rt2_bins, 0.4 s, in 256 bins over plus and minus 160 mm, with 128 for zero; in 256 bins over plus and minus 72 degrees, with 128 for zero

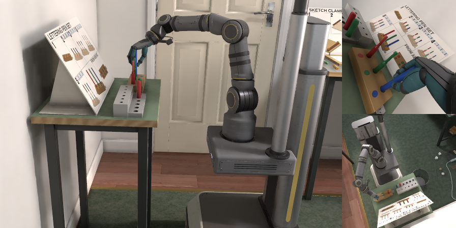R 490 -142 83, 21 11 -97, 85 46 24, 8, tips 10 29 104, 18 49 105, 4 49 105. Base. Camera 371 1404 472, -2 -93 -37, -100 1 4

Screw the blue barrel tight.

0 127 130 130 129 128 48 255 129 129 128 128 128 128 128 128 128 128 128 128
